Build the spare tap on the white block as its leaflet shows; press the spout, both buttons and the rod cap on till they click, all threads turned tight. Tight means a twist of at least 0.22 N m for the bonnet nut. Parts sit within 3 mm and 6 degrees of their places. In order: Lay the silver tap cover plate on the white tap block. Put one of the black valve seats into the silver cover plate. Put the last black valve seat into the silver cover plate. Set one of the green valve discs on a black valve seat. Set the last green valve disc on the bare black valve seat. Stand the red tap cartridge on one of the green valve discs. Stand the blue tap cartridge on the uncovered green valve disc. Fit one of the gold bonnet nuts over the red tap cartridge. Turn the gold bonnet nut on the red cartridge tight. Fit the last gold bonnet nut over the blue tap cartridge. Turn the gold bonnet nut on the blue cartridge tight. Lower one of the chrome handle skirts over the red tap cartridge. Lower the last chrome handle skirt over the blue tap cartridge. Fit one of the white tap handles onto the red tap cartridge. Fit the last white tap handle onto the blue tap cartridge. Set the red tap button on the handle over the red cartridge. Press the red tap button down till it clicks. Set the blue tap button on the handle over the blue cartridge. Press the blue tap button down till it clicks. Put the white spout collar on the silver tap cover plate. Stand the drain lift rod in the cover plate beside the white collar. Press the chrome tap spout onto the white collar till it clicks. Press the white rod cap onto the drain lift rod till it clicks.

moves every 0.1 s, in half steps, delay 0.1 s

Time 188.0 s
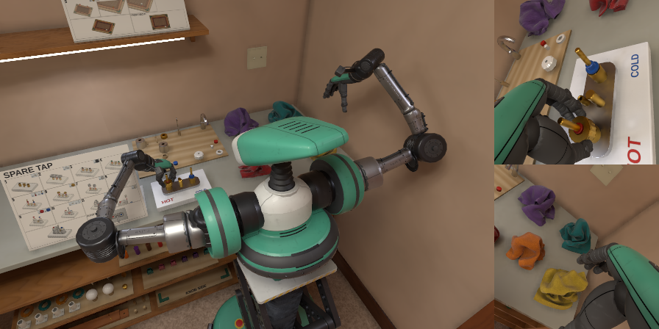C541 R584633495500600500461500592096t515488623i521606624m504606625r487607622l472604602e644641433 L418710464500600500443500418028t516475624i524432626m506432625r490458556l478459551e402664362

hold
L499500497500494500500t501476492i498513496m500511496r500499500
L499500497500484500500t500491498i499505499m500504499
L500500500499464502500t500501500i500499500m500499500r500501500
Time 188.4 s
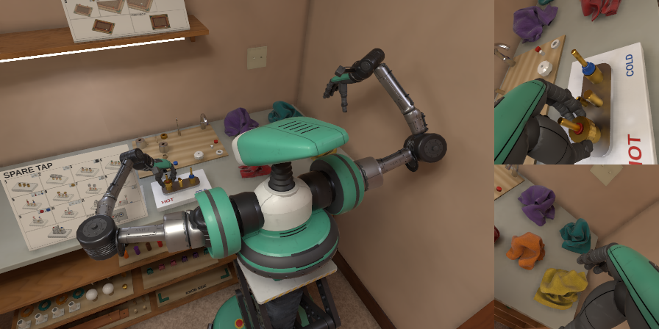C541 R584633495500600500461500592096t515488623i521606624m504606625r487607622l472604602e644641433 L418710464500600501442501419028t515475624i524432626m506432625r490457556l478459551e402664361

L500500500497444501500t501501500i500499500r500501500
L500502500499422502500t501502500i500498500m500499500
L501502498500406500500t501502500i500498500m500498500
L501500498502398501500t501505500i500495500m500495500r500500501l500500501
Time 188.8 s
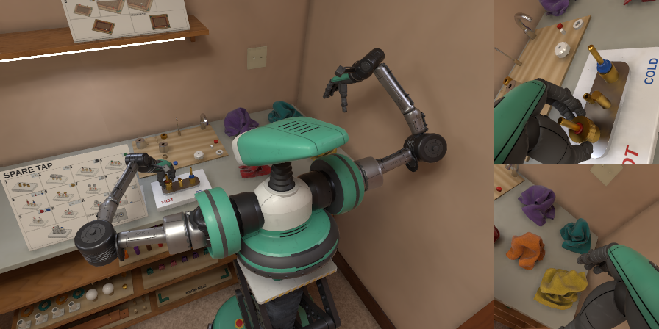C541 R584633495500600500461500592096t515488623i521606624m504606625r487607622l472604602e644641433 L418710464500600499481499402033t515477624i524429626m506430626r490458556l478459551e403664356

L501498498502396501500t500506500i499494500m500493500r500500503
L502498501499392502500t499504500r500501504l501502505
L501498503499388502500t499502500i499498500m500498500r500501507l500501503e487494572
L501498503501390503500l501503504
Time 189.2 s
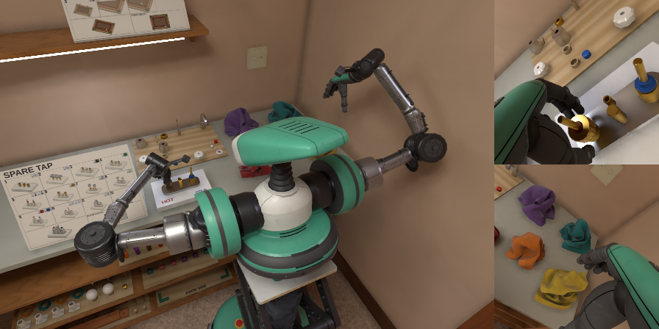C541 R584633494500600500461500592096t515488623i521606624m504606625r487607622l472604602e644641433 L418710463501600500552499414044t515482624i524424626m506423626r490459560l478460554e402664363

L501498503501394503500r500500504l501502503
L502500501499408502500r500500502l501501503
L503500499497426501500r500500502e505492580
L503500499497450501500
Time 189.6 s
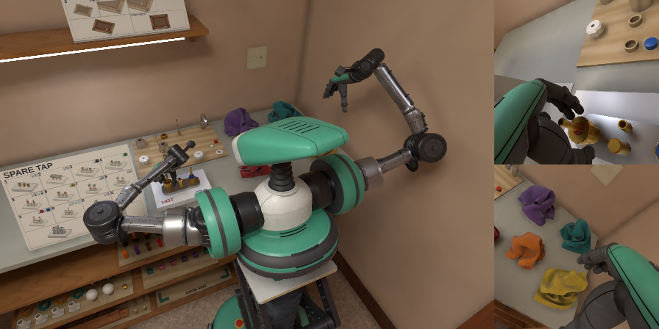C541 R584633495500600500461500592096t515488623i521606624m504606625r487607622l472604602e644641433 L418710464500600501592500461044t515483624i523424626m506424626r490459565l479462558e401663377

Ll500500501
hold
hold
Lt500497500i500505500m500504500l500499501
Lt500495500i500506500m500506500
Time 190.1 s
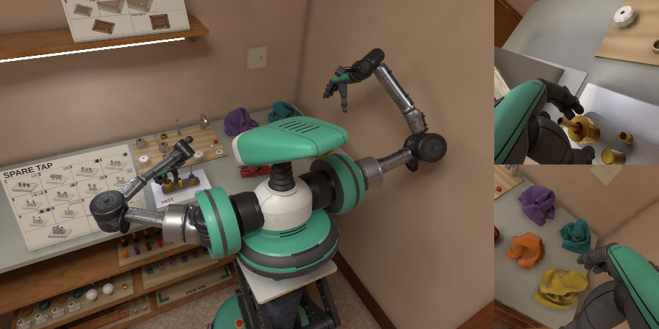C541 R584633495500600500461500592096t515488623i521606624m504606625r487607622l472604602e644641434 L418710464500600500598500482044t515483624i523424626m506424626r490459566l479462559e402662384

Lt500495500i500507500
Lt500496500i500507500m500506500
Lt500496500i500502500m500506500
Lt500496500i500501499m500501499
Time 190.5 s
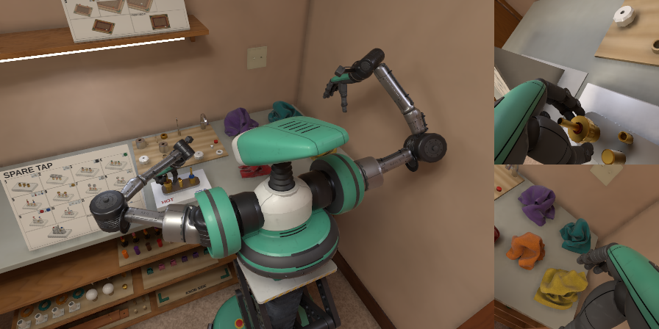C541 R584633495500600500461500592096t515488623i521606624m504606625r487607622l472604602e644641434 L418710464500600500598500481034t515478624i523429626m506429626r490459566l478461560e402662384

Lt500496500
Lt500493498i500508498m500505498l501500499
Lt501483495i499514497m500512496r500500497l501500497
Lt502474491i498520495m500517494
L500498500500504500500t503472491r500500497
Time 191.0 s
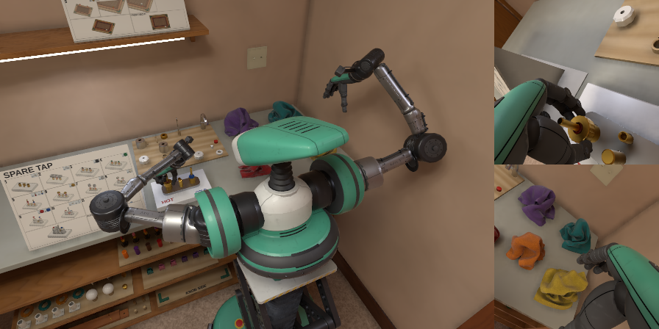C541 R584633495500600500461500592096t515488623i521606624m504606625r487607622l472604602e644641434 L418710464500600500598500481029t515475624i524431626m506431625r490460565l479461559e402662384

L501498498500522500500r500500497l500500498
L501498498501546498500t503472490m499514495l501500498
L501500498501574498500r500500497l501500498
L501500498501596498500r500500497l500499498
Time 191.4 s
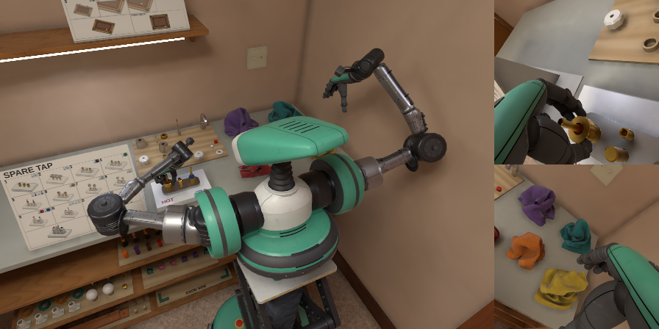C541 R584633495500600500461500592096t515488623i521606624m504606625r487607622l472604602e644641434 L418710464500600500592500461028t515475624i525432626m506432625r490460561l479461555e401663375

L501500498500610500500
L499500497498616499500r500499497l500500498
L499500497501612498500l500499498
L499500497502606497500
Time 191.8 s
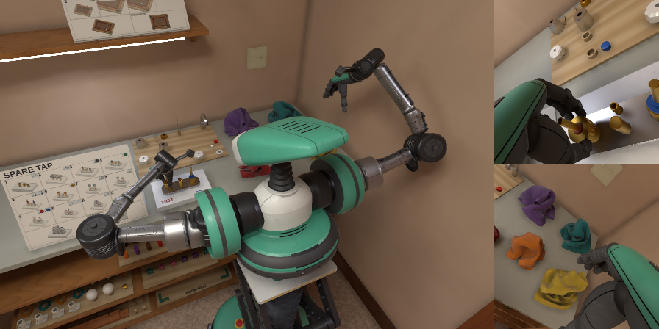C541 R584633495500600500461500592096t515488623i521606624m504606625r487607622l472604602e644641434 L418710464500600499540499408027t516474624i525432626m506432625r490459558l479460553e403663358

L499500497501602498500
L498500499501600498500r500499499l500499499
L498500499499594497500
L498500499499582497500
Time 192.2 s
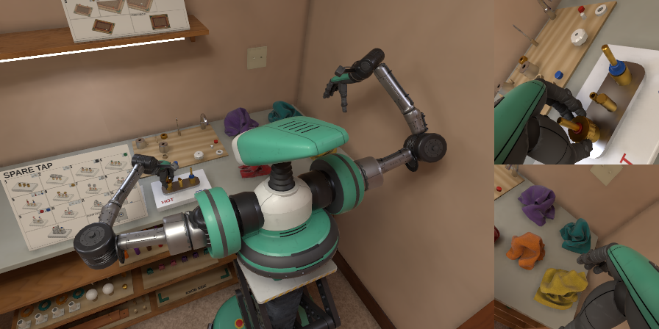C541 R584633495500600500461500592096t515488623i521606624m504606625r487607622l472604602e644641434 L418710464499600500471500404027t516474624i525432626m506432625r490458557l478458552e403664358

L500500500501562498500r499499499
L501500498501534498500t501474491i497517495m500513495
L499498497t501477493i497516496m500511496
Lt500481495i497513497m501510497
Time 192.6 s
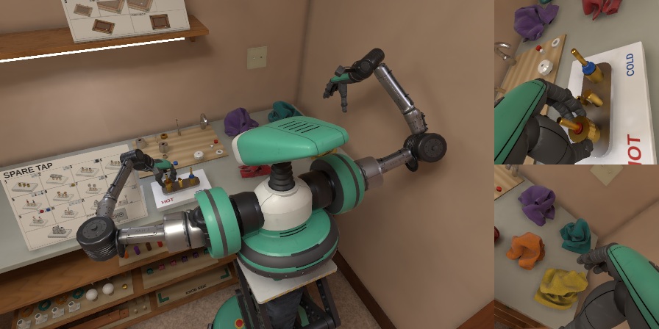C541 R584633495500600500461500592096t515488623i521606624m504606625r487607622l472604602e644641434 L418710464500600501439501421027t516474624i525432626m505433625r490458556l478458551e402664362

Lt500479493i497515495m501511496
L499500497498498499500t500487497i499510498m500507498
L499500497498490499500t500497500i500502500m499501500
L499500497499478502500t501500500i500499500m499499500
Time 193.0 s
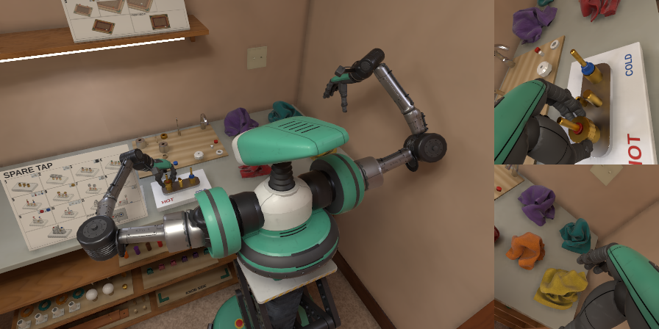C541 R584633495500600500461500592096t515488623i521606624m504606625r487607622l472604602e644641433 L418710464501600500440501420029t516475624i524431626m506432625r490457556l478458551e402664362

L499500497499458502500t501501500i500498500m500499500
L498500499499438502500t501501499i500498499m500499499
L500500500500418500500t501502499i500498499m500498499
L500500500500406500500t500506500i500493499m500494499r500501502l500501502
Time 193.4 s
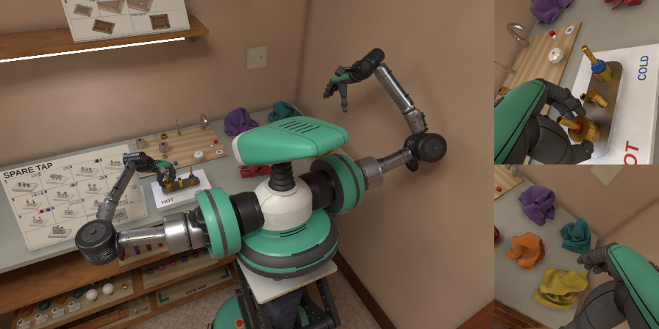C541 R584633495500600500461500592096t515488623i521606624m504606625r487607622l472604602e644641434 L417710464500600500469500405033t516477624i525429626m505429626r490457556l478458551e403664357

L503498499500400500500t499506501i499493500r500501504
L502498501499396502500t499504501i499497500m501496500r501503505l501502505
L503498502499392502500r500501506l500501503e487494551
L501500503501388503500t499500500r500500504
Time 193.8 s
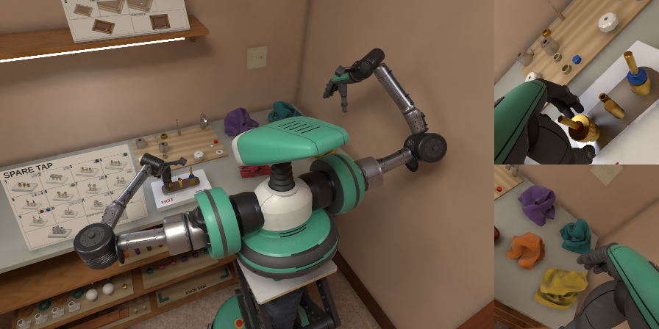C541 R584633494500600500461500592096t515488623i521606624m504606625r487607622l472604602e644641434 L418710463501600499529499404045t516482624i524422626m506424625r490459559l478459554e403664357

L499498502501390503500i500501500r500499503l500500502
L502498501499396502500r500500502
L502498501499412502500r500500502
L502498501497428501500l500500502e506494579
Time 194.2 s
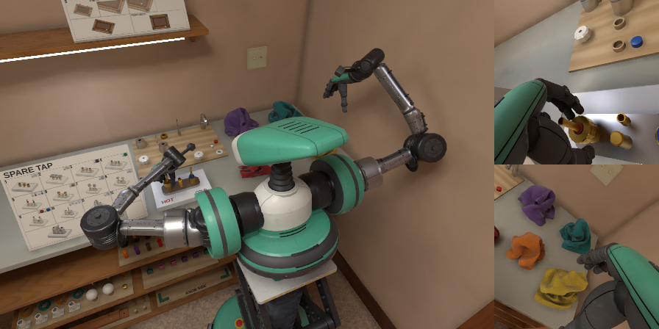C541 R584633495500600500461500592096t515488623i521606624m504606625r487607622l472604602e644641433 L418710464501600501590500457044t515482624i524424625m506424625r490459564l478460557e401663378

L503500499497456501500r500500501
hold
Ll501500501
L498500499
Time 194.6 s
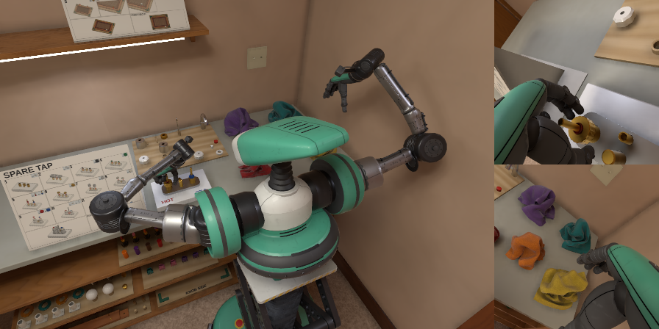C541 R584634495500600500461500592096t515488623i521606624m504606625r487607622l472604602e644641434 L418710464500600500598500482044t515482624i524424625m506424625r490460566l478460559e402662384

Lt500498500i500502500m500501500l501501501
L500500500500498500500t500495500i500505500m500505500
Lt500495500i500505500
Lt500495500i500505500m500504500
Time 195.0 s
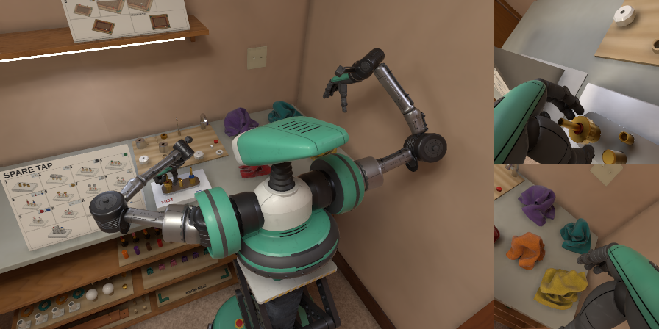C541 R584633495500600500461500592096t515488623i521606624m504606625r487607622l472604602e644641434 L418710464500600500598500482038t515480625i524427625m506426625r490460566l479461560e402662384

Lt500496500i500505500m500504500
Lt500496500i500501500m500504500
Lt500495500m500504500
Lt500496499i500503499m500501500
Lt501485496i499510498m500506498r500500498l500500498
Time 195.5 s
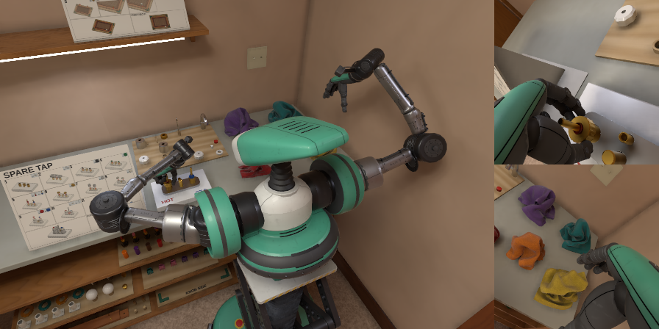C541 R584633495500600500461500592096t515488623i521606624m504606625r487607622l472604602e644641434 L418710464500600500598500482030t515475624i524430625m506430625r490460565l479461559e402662384

Lt502479493i498513497m500509496r500500497
L500498500500502500500i498512497l501500497
L500498500500518500500t502479494i498512497m499510497r500500497l501499497
L498498499500540500500r500500497
L498498499501566498500l501500498
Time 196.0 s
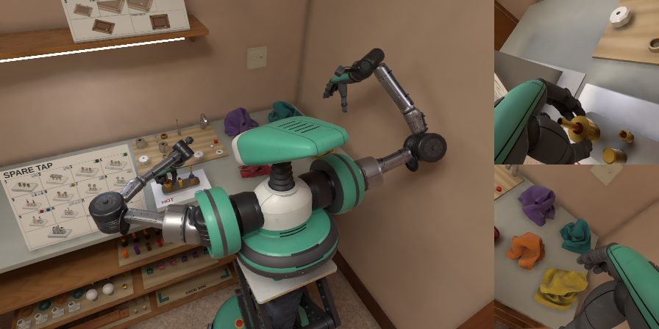C541 R584633495500600500461500592096t515488623i521606624m504606625r487607622l472604602e644641434 L418710464500600500595500470028t516474624i524431625m506432625r490460562l479460556e401663380

L498500499499588497500t501479494r500500497l500500498
L498500499499606497500t501478493i499513497l500500498
L498500499501614498500t501474491i499514496m500510496r500499497l500500498
L498500499501614498500t501471490i498516496m500512496l500499498
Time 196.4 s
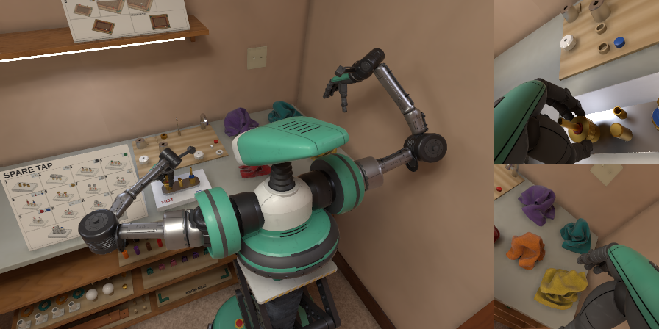C541 R584633494500600500461500592096t515488623i521606624m504606625r487607622l472604602e644641434 L418710464500600499563499422028t516474624i524432625m505432625r490460559l479460554e401663367

L498500499501608498500m500512495r500499498
L498500499501602498500
L498500499501600498500i498516495r499499499l500499499
L498500499499598497500
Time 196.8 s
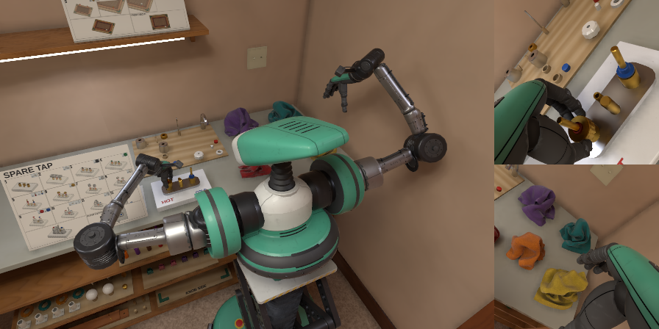C541 R584633495500600500461500592096t515488623i521606624m504606625r487607622l472604602e644641434 L418710464499600500485499401027t516474624i524431626m505432625r490459557l479459552e403664356

L498498499499586497500
L498498499499570497500r500499499
L500498500499542497500e494496525
hold
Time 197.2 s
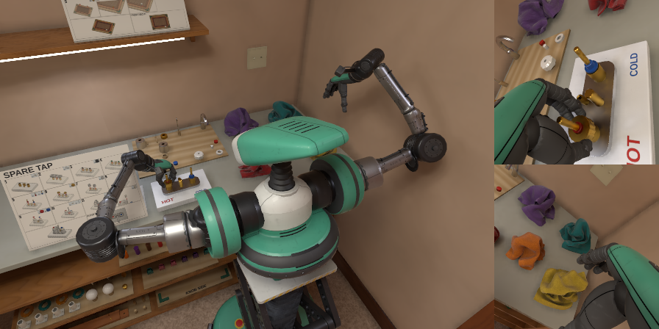C541 R584633495500600500461500592096t515488623i521606624m504606625r487607622l472604602e644641434 L417710464500600500440500420027t516474624i524432625m505432624r490458556l478458551e402664362

hold
L499498497500500500500t500474491i498515496m501511496
Lt501471489i497516495m501512495
Lt501474491i497515496m501511496
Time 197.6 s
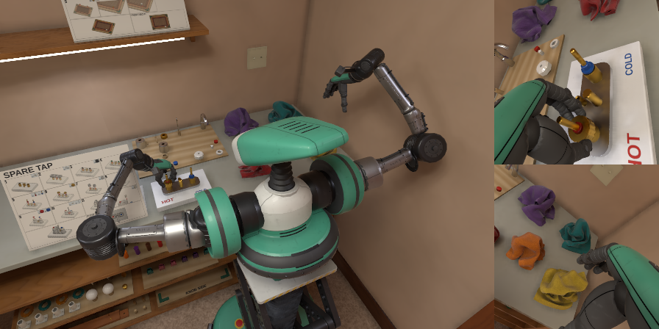C541 R584633495500600500461500592096t515488623i521606624m504606625r487607622l472604602e644641433 L417710464500600500439500420027t515474624i525432625m506432625r490458556l478458551e402664363

L500498500t501479494i498512497m500509497
L500498500500494500500t500493498i500504499m500504499
L500498500500484500500t500501500i501500500m499500500
L500500500499464502500t500501500i500499500m500499500
